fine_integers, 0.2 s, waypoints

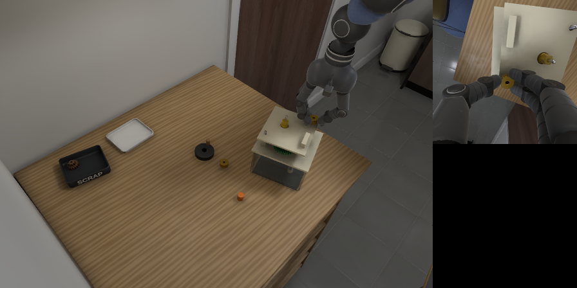R 566 -235 174, 1 1 -100, 97 25 1, 13, tips 0 -17 176, 15 16 178, -15 21 178. Base. Camera 387 428 754, 41 -53 -74, -77 -63 3
56575,-23545,17357,19228,24808,185,1332,0,-1745,17586,1517,1597,17785,-1517,2076,17832,0,0,0

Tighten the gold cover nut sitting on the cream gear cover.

56595,-23542,17305,18682,25233,208,17,0,-523,17060,1517,808,17495,-1517,708,17413,5,-8,-4
